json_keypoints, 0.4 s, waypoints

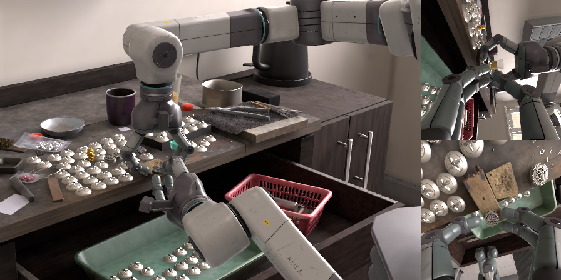R 560 -339 11, 0 0 -100, -91 -41 0, 28, tips 0 -23 130, 12 22 131, -12 22 131. L 539 -270 37, 41 -91 0, -16 -7 98, 4, tips 0 11 146, 12 -10 147, -12 -9 147. Camera 441 863 540, 2 -93 -36, -100 -3 2
{"right": {"points": [559.5, -338.3, 131.5, 581.6, -328.7, 11.5, 537.8, -348.4, 11.5], "thumb": [0.0, -23.3, 129.6], "index": [11.5, 21.7, 130.6], "middle": [-11.5, 22.0, 130.7]}, "left": {"points": [490.2, -159.8, 36.9, 537.0, -270.4, 48.5, 540.7, -268.7, 25.3], "thumb": [0.0, 11.1, 145.9], "index": [11.5, -10.0, 147.2], "middle": [-11.5, -9.2, 146.8]}}

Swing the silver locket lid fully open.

{"right": {"points": [560.4, -340.1, 129.9, 580.6, -330.4, 9.9, 540.4, -350.0, 9.9], "thumb": [0.0, -21.3, 129.6], "index": [11.5, 20.7, 130.6], "middle": [-11.5, 20.0, 130.7]}, "left": {"points": [490.1, -159.7, 37.1, 536.9, -270.3, 48.2, 540.6, -268.6, 25.7], "thumb": [0.0, 11.4, 145.9], "index": [11.5, -9.8, 147.2], "middle": [-11.5, -8.6, 146.4]}}
